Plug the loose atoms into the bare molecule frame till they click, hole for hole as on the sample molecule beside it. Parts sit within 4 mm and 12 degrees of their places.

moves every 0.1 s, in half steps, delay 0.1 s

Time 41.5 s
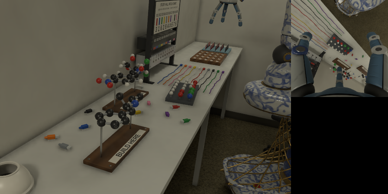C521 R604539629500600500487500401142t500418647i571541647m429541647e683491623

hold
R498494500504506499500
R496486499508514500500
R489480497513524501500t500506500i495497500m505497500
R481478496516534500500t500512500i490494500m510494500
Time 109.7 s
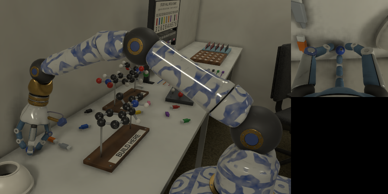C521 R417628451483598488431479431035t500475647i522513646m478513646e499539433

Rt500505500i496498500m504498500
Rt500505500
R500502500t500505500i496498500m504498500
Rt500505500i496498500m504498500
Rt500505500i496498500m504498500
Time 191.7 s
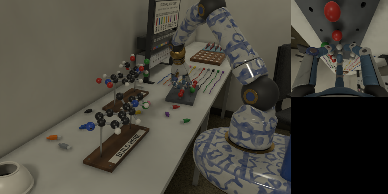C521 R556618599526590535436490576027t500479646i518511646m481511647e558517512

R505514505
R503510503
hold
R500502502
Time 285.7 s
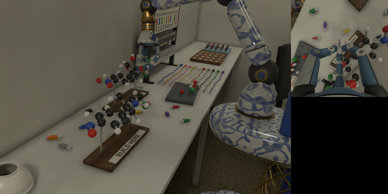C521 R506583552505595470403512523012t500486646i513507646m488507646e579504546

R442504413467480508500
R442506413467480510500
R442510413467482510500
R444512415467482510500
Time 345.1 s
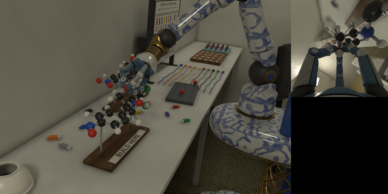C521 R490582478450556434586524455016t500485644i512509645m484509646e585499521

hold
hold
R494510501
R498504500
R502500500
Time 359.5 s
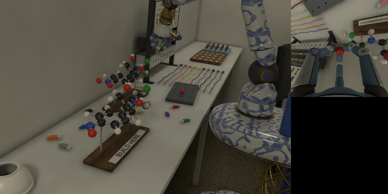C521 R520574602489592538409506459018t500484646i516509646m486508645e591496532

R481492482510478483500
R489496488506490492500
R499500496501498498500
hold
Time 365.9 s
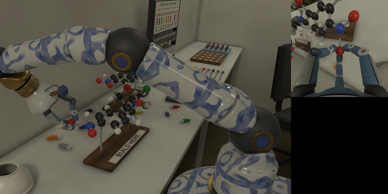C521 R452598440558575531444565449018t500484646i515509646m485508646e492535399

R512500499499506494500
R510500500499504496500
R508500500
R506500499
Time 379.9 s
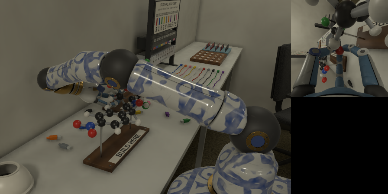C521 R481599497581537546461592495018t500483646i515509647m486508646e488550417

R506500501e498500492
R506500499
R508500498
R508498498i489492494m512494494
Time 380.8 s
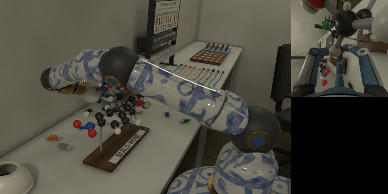C521 R483599496581537546461592495018t500483646i515509647m486509646e488548415

R510500498t500512494i485491491m515491491
R520500497t500521489i475485483m526485483
R524498496t500529481i466479471m536479469
R526500496t500532478i463477465m540477463
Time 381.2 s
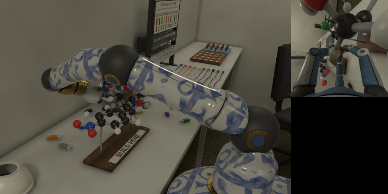C521 R484599496581537546461592495017t500484646i513509646m485509646e488546414

R526500496t500534474i461475459m542475457
Rt500535473i460474457m544474454
Rm544474455
Rt500534474
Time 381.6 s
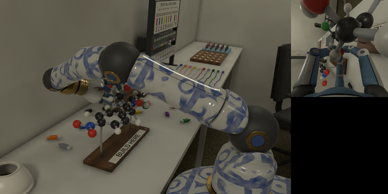C521 R485598496580537547461592494016t500486645i512510645m485510646e488545413

R519502495
R514502497
R508502500
R502502501
R496502501
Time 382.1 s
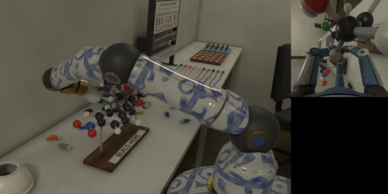C521 R485598496580537546461592494016t500486645i512510645m485510646e488546413

hold
R498500500
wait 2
R500500500t500520489i475485483m526485483
R502500500t500501500i499500500m501500500
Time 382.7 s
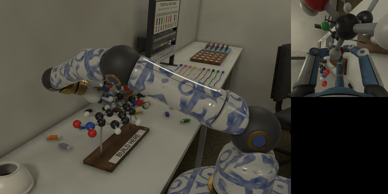C521 R484599496581537546461592495016t500485645i513509645m486509646e488547414

Rt500499500i501500500m499500500
Rt500499500i501501500m499501500
Rt500499499i501500499m499500499
Rt500498499i501501499m499501499
Rt500495500i505502500m496502500
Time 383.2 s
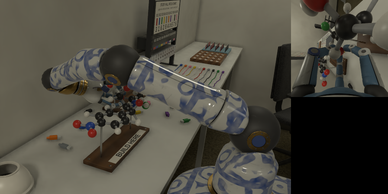C521 R484599496581537546461592495022t500482646i516511646m483510646e488547414

Rt500494501i506502501m495503500
Ri504501501m497502500
R493496496
R484492492
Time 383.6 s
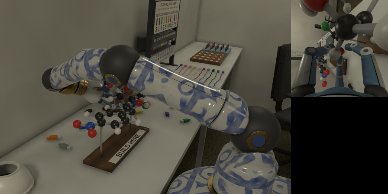C521 R484599496581537545461592495032t500476646i520512646m479513646e488547414

R475488490500498502500i501500500m500499500
R470484493501494504500
R460472505504488507500
R455458519507484513500
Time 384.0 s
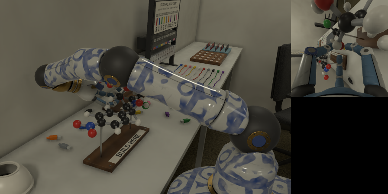C521 R478595495579538548459591495033t500476646i521512646m479512646e488547414

R466438529510478516500
R483420533511474518500
R517412519510478516500
R548414501507482513500
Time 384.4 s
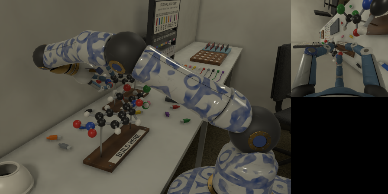C521 R472581501565543563449586493033t500476646i521513646m479512646e491539411

R568426482504490507500
R579440471
R584454463499506496500
R586462457496512491500e548454468
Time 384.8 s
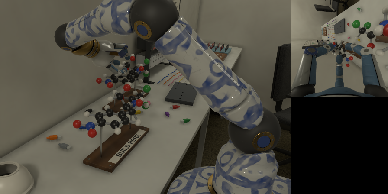C521 R487566497559544568446584492033t500476646i521513646m479512646e504517400

R585470453495516489500
R587476450495520487500
R582482449492522485500
R575486451492522485500
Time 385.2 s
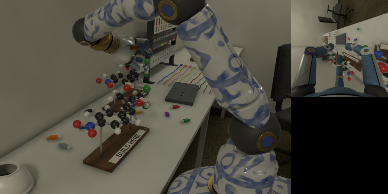C521 R507560486569542559452588494033t500476646i521512646m479512646e515507394

R563488456492520485500
R553488463493516487500
R539486472496512491500
R526486481499510494500
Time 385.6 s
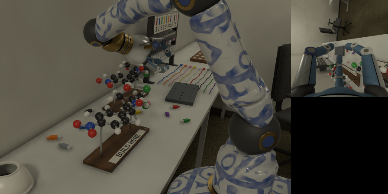C521 R520558477579538549459591494033t500476646i521512646m479512646e522503393

R514490490
R505496497
hold
hold
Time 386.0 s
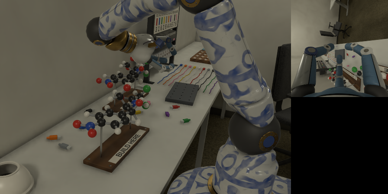C521 R523556475581537546461592495033t500476646i521512646m479512646e525501393

hold
hold
hold
hold
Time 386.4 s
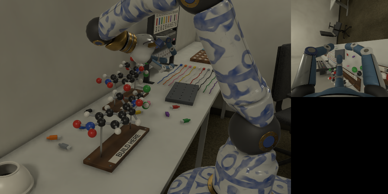C521 R523556475581537546461592495033t500476646i521512646m479512646e524501393

hold
hold
hold
hold
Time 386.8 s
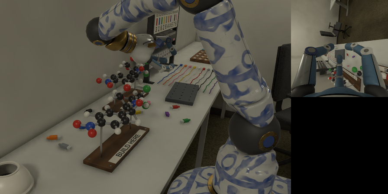C521 R523556475581537546461592495033t500476646i521512646m479512646e524501393

done
